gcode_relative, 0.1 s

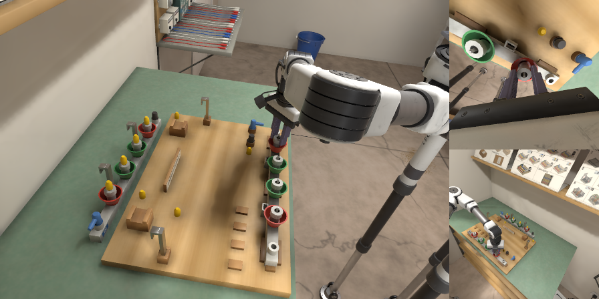R 539 -128 97, 0 0 -100, 68 -73 0, 27. Base. Camera 638 628 652, 5 -77 -64, -99 -14 9

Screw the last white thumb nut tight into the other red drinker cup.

G91 G1 X0.0 Y0.0 Z0.0 A0.1 B0.0 C-12.1 S18.2
